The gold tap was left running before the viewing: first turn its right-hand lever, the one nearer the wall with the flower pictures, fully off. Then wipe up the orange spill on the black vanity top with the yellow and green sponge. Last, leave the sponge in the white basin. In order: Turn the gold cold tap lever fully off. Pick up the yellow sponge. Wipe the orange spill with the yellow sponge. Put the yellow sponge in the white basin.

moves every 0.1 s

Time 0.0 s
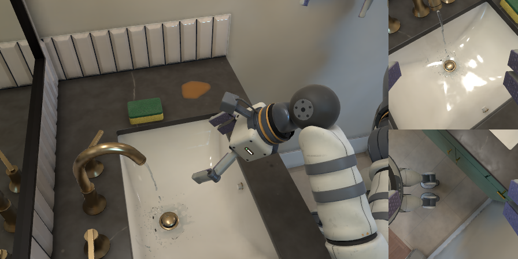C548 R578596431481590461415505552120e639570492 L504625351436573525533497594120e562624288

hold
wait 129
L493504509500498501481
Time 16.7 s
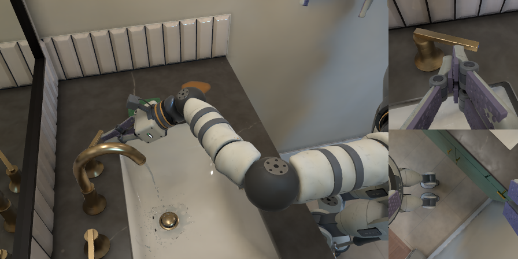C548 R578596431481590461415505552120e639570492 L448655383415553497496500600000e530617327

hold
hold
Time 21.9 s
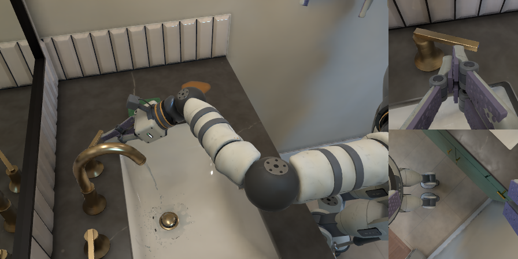C548 R578596431481590461415505552120e639570492 L448655384415553497496500600000e530617327

L488497504500497500500
L486498505500494500500e494503519
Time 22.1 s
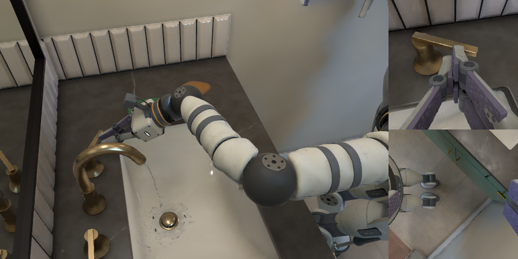C548 R578596431481590461415505552120e639570492 L446655384415553495495500600000e529616330

L488499504501491500500
L490500503500490500500
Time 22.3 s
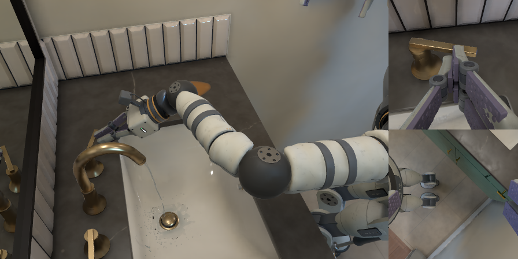C548 R578596431481590461415505552120e639570492 L444655385416553491490500599000e528617334

L489500503500490500500
L489500502500491501500
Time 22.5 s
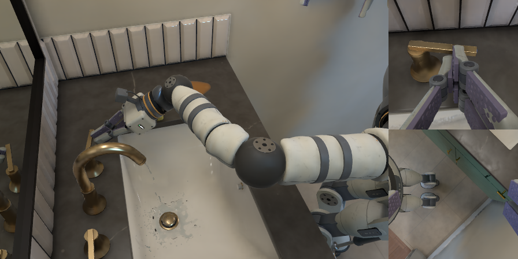C548 R578596431481590461415505552120e639570492 L441655386417553483481500598000e527617340

L489501500500493501500
L491501500500494500500
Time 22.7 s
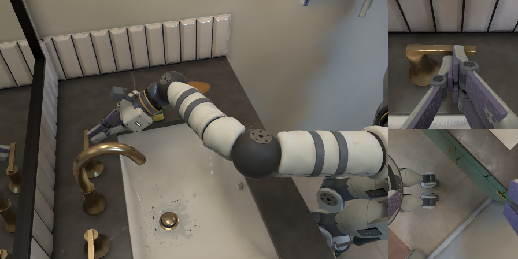C548 R578596431481590461415505552120e639570492 L439655386418553479475500597000e526618344

L492501499500496500500
L492501499500498500500
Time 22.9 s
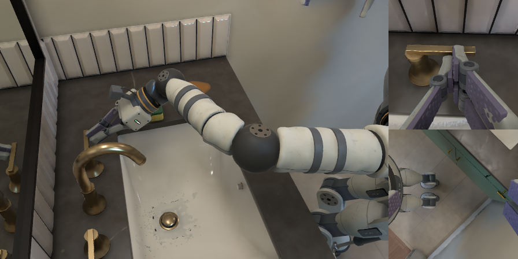C548 R579596431481590461415504552120e639570492 L438654386419553476471500596000e526618347

hold
hold
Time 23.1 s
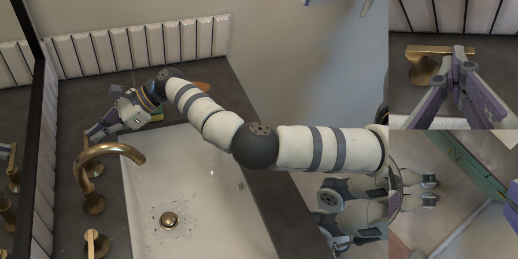C548 R579596431481590461415505552120e639570492 L438654386419553475471500596000e526618348

hold
L502496501
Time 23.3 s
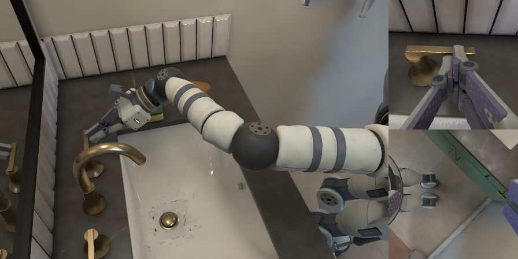C548 R579596431481590461415505552120e639570492 L438654386419553475471500596000e526618348

L511490506500500500521
L524485517501501499500
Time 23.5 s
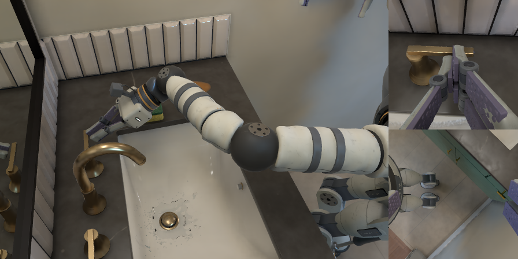C548 R578596431481590461415505552120e638570492 L440652387419553475471500596000e526616347

L533483527501502499540
L535488535500502498540
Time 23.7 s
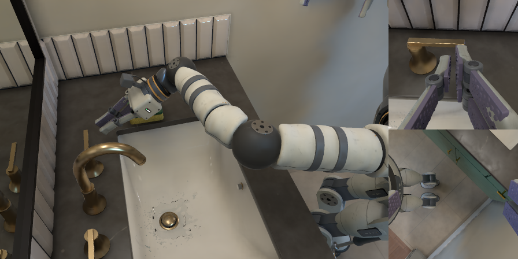C548 R578596431481590461415505552120e638570492 L445650391419554476472500596006e526614347

L533495539500502498540
L532498542500503497540
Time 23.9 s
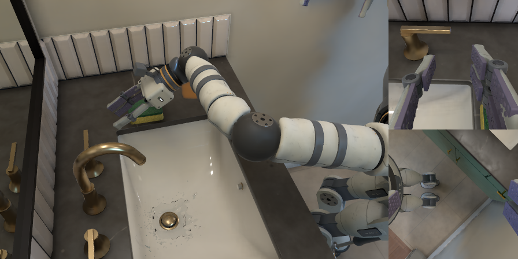C548 R578596431481590461415505552120e638570492 L454648400419555478473500596053e526613351

L532498542501503497540
L532498541501503497524
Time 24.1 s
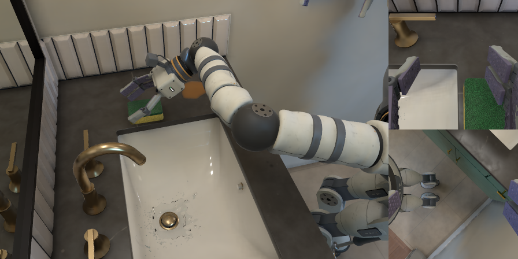C548 R578596431481590461415505552120e638570492 L460647409420556480476500597091e527612356

L529498537500503498509
L522498529500502498500
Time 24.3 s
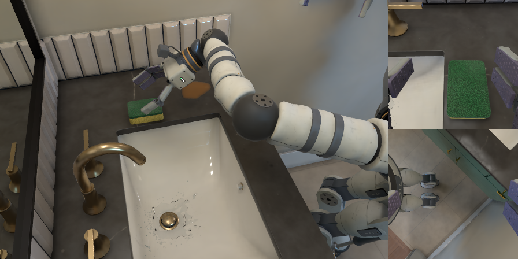C548 R578596431481590461415505552120e638570492 L467647417420557482478500597100e527611361

L515499520
L508500511
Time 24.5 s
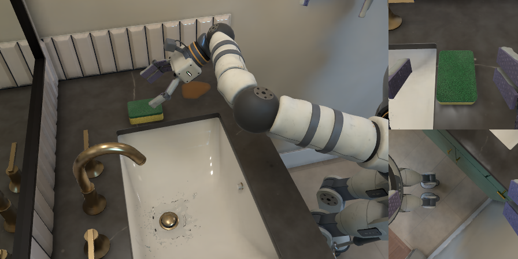C548 R578596431481590461415505552120e638570492 L470646421421558482478500598100e528611365

hold
hold
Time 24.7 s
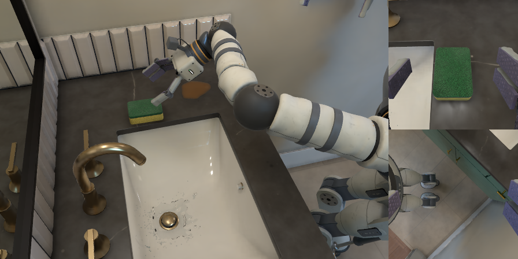C548 R578596431481590461415505552120e639570492 L471646423421558482478500598100e528611366

L499500499500501500500
hold
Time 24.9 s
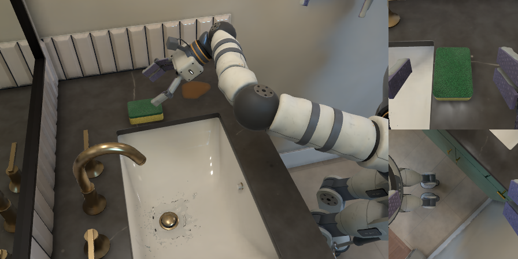C548 R578596431481590461415505552120e639570492 L471646422421559483479500598100e528611366

hold
L497506499500500500497
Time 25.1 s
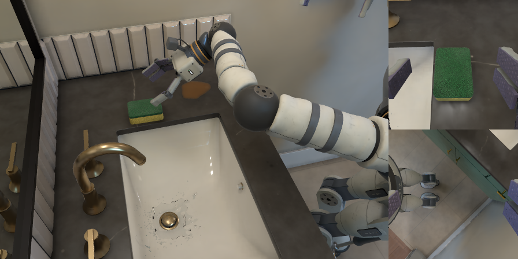C548 R578596431481590461415505552120e639570492 L471646422421558483479500598100e528611366

L495514499500500500493
L492521498
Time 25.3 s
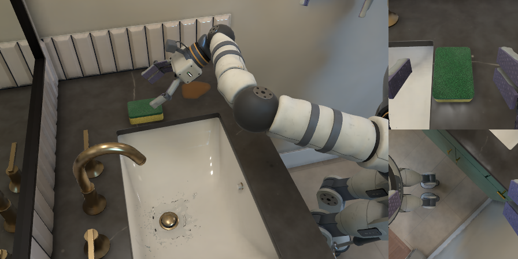C548 R578596431481590461415505552120e639570492 L469649422421558483479500598100e528612366

L491523497500500500489
L490523497
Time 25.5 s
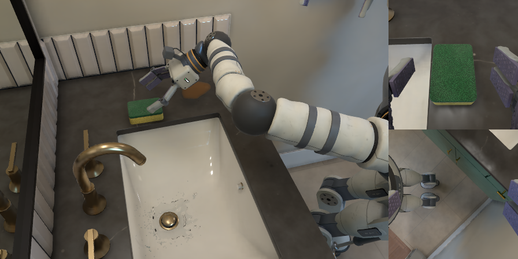C548 R578596431481590461415505552120e639570492 L468654422421559483479500598090e527614366

L491522497
L493518498
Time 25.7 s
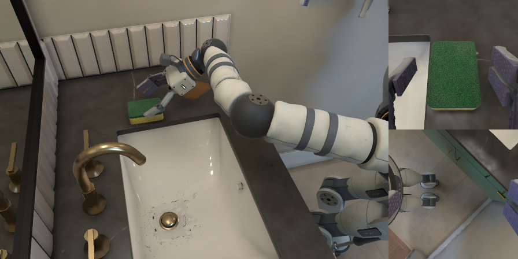C548 R578596431481590461415505552120e639570492 L466659421421559483479500598089e527617366

L495513498
L497507499
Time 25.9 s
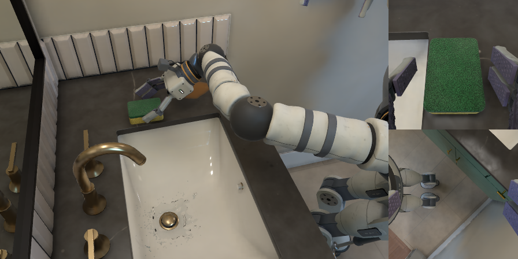C548 R578596431481590461415505552120e639570492 L464661421421558483479500598089e527618366

hold
hold
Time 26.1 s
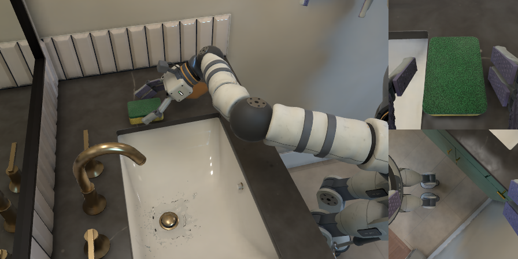C548 R578596431481590461415505552120e639570492 L464662420421558483479500598089e527619366

L501500500500500500460
L500500500500500500460
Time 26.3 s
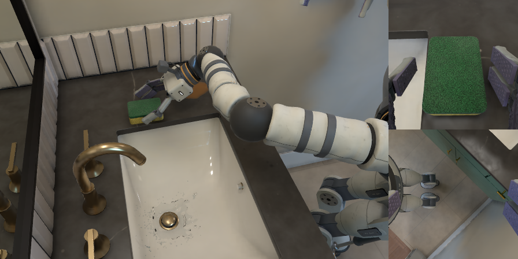C548 R578596431481590461415505552120e639570492 L464662420421558483479500598089e527619366

L500500500500500500460
hold
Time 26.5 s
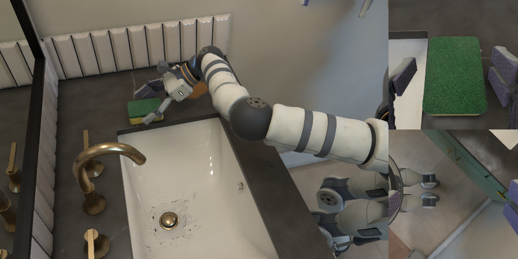C548 R578596431481590461415505552120e639570492 L464662420421558483479500598088e527619366

hold
L500500500500500500469
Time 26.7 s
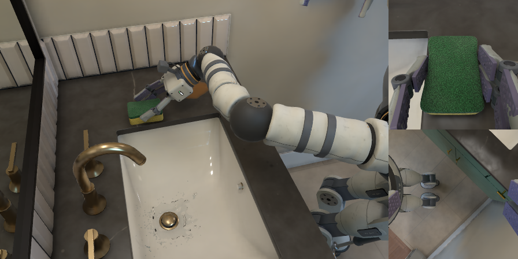C548 R578596431481590461415505552120e639570492 L464662421421558483479500598053e527618366

hold
hold
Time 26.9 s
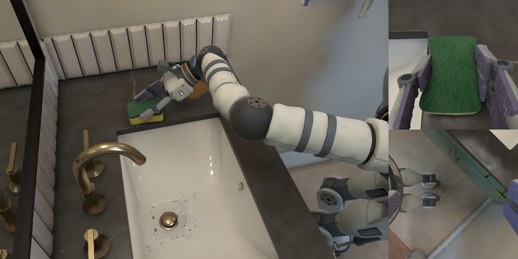C548 R578596431481590461415505552120e639570492 L464662421421558483479500598051e527618366

hold
hold
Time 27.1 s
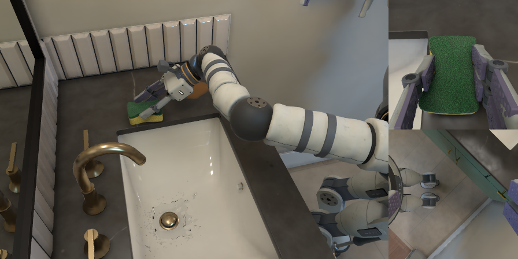C548 R578596431481590461415505552120e639570492 L464662421421558483479500598045e527618366

hold
hold
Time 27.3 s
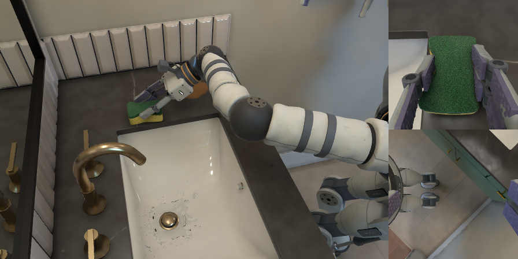C548 R578596431481590461415505552120e639570492 L464662421421558483479500598045e527618366

L500491500
L503481501500501499500
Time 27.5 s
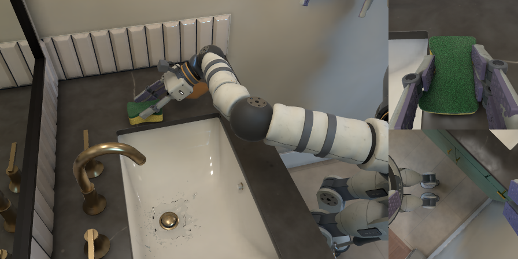C548 R578596431481590461415505552120e638570492 L464661421421558483479500598044e527618366

L515477506500506500500
L528481511500511500500
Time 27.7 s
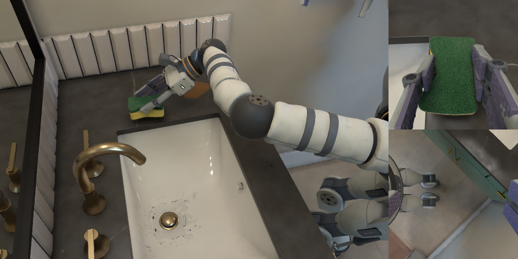C548 R578596431481590461415505552120e639570492 L467656422420559486482500598044e527615364

L537491516500515500500
L540500517500517500500e498501486
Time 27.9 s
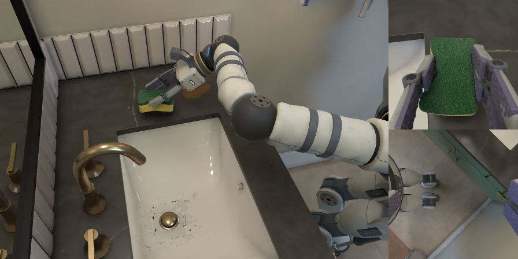C548 R578596431481590461415505552120e638570492 L474653425419558494493500600044e527613361

L540506517500516500500e498504489
L537508516500515499500
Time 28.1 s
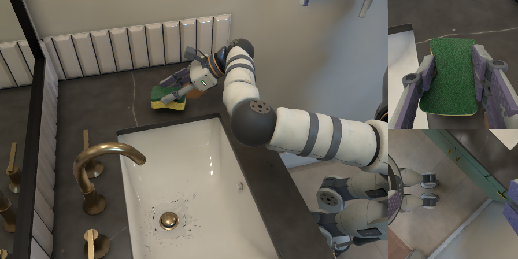C548 R578596431481590461415505552120e638570492 L483655428419558504505500600044e526614358

L529507513500512499500
L520505509500508499500
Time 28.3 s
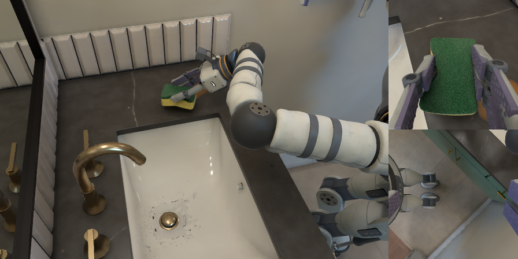C548 R578596431481590461415505552120e638570492 L489656431420558512514500599044e526614358

L510503504
hold
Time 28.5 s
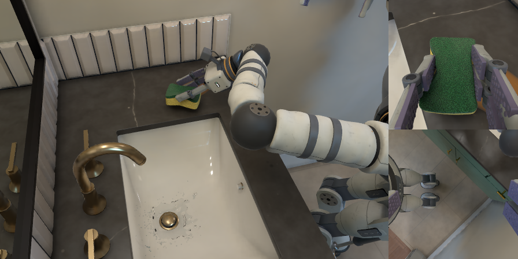C548 R578596431481590461415505552120e638570492 L492657432420559514517500598044e526614358

L500501500500501500500
hold
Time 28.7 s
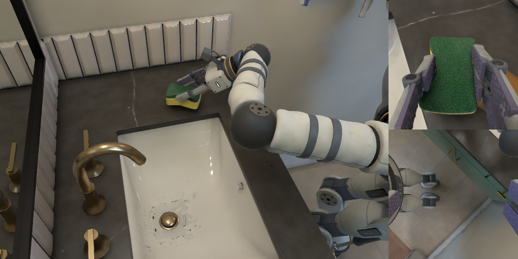C548 R578596431481590461415505552120e638570492 L492657432420559515518500598044e526614357

L500500500
L500502500
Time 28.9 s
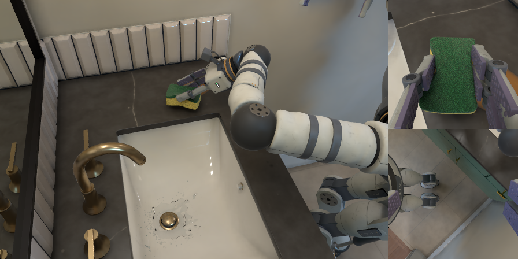C548 R578596431481590461415505552120e638570492 L492657432420559515518500598044e526614357

L500510501
L501517503
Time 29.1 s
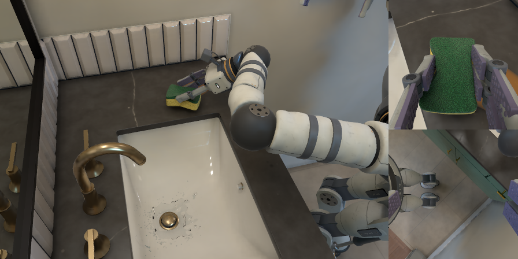C548 R578596431481590461415505552120e638570492 L492658432420559515518500598044e526615357

L503515512500502500500
L506508521500504500500
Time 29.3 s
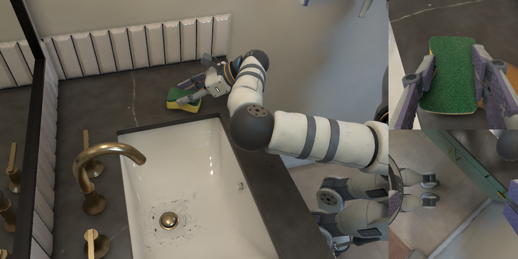C548 R578596431481590461415505552120e638570492 L492662434420559515519500598044e526617359

L508505527500505500500
L508503530500506500500
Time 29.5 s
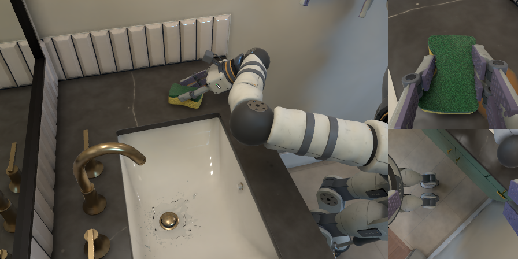C548 R578596431481590461415505552120e638570492 L494662439421558518522500598044e527617363

L509502531500506499500
L509502531500506499500
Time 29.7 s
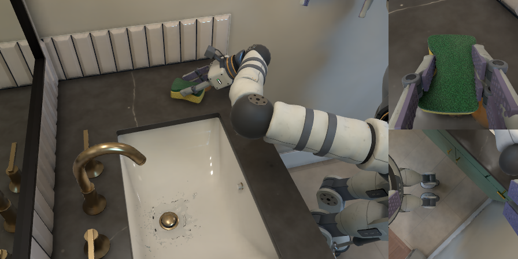C548 R578596431481590461415505552120e638570492 L495662445422559521526500597044e528617368

L509502531500507500500
L510502529501507500500
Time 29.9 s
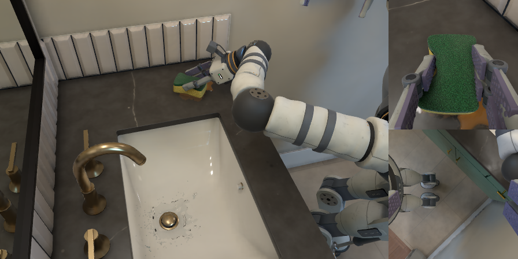C548 R578596431481590461415505552120e638570492 L497662450422559523529501596044e529618372

L516501520501505499500
L521501509
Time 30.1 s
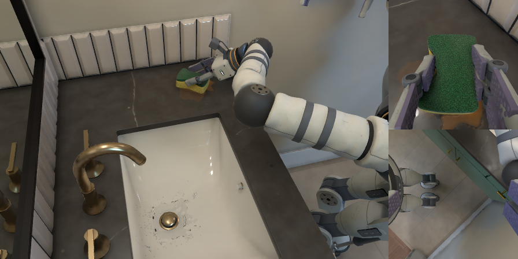C548 R578596431481590461415505552120e638570492 L500662456423559527533500594044e530618375

L518502494500500500500
L510502481500498500500
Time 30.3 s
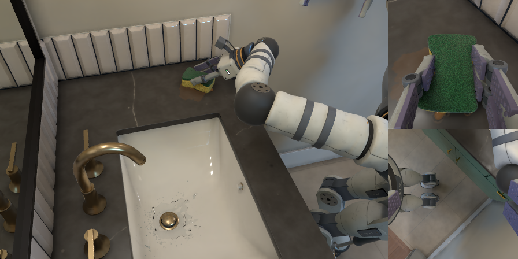C548 R578596431481590461415505552120e638570492 L504662455423558527533500594044e530617376

L500502473500496499500
L494502469500494499500
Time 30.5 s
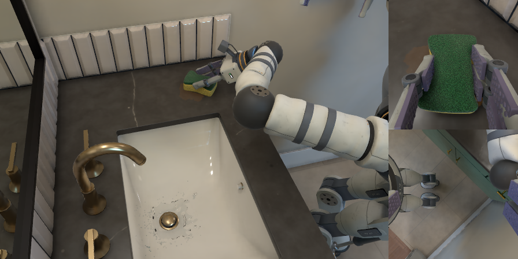C548 R578596431481590461415505552120e638570492 L505662450423558526531499595045e529617372

L492502468499493499500
L491501469499494499500
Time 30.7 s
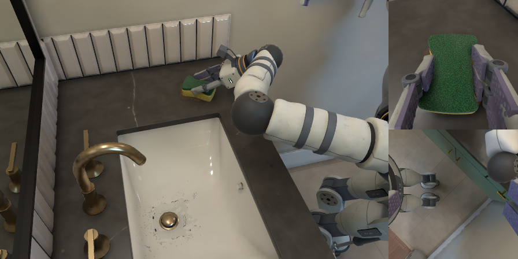C548 R578596431481590461415505552120e638570492 L503662444422558523527499596045e528617368

L490500468499494500500
L491498468
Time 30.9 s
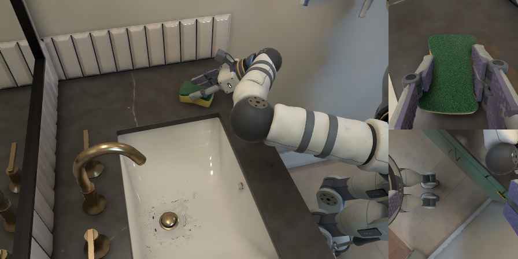C548 R578596431481590461415505552120e638570492 L501662438421558520524499597044e527617363

L492490470499502500500
L493482475499508500500
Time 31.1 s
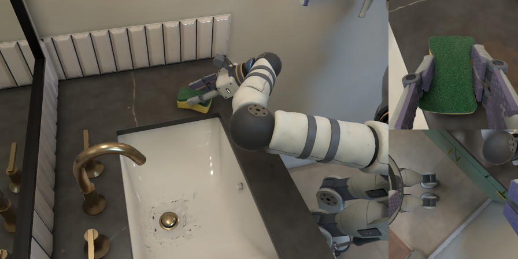C548 R578596431481590461415505552120e638570492 L500661432421558520525500597044e526616356

L495481482500510500500
L497486488500507500500
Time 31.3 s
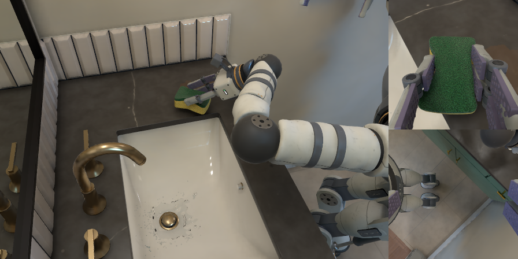C548 R578596431481590461415505552120e638570492 L498656427423558526532500595044e526614348

hold
L499498499500501500500
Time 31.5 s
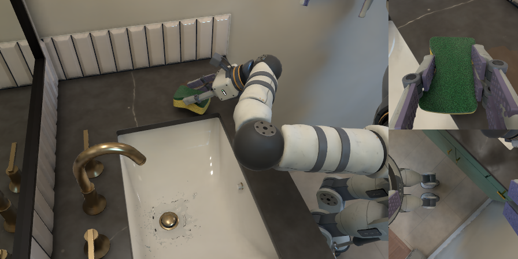C548 R578596431481590461415505552120e638570492 L498655426424558528534500594044e526613345

hold
hold
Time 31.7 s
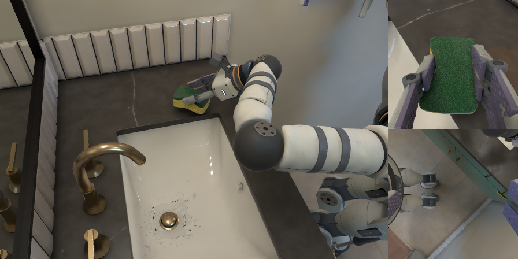C548 R578596431481590461415505552120e638570492 L498655426424558529535500594044e527613344

L500500498
L499500490499501498500
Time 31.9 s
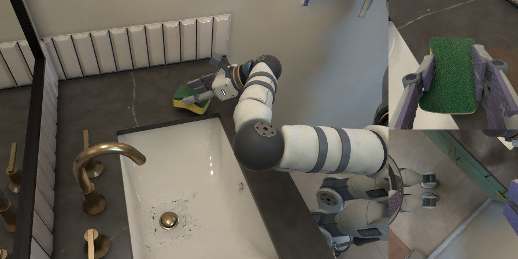C548 R578596431481590461415505552120e638570492 L498655426424558528535500594044e527613344

L498500479498503497500
L497501466498505497500
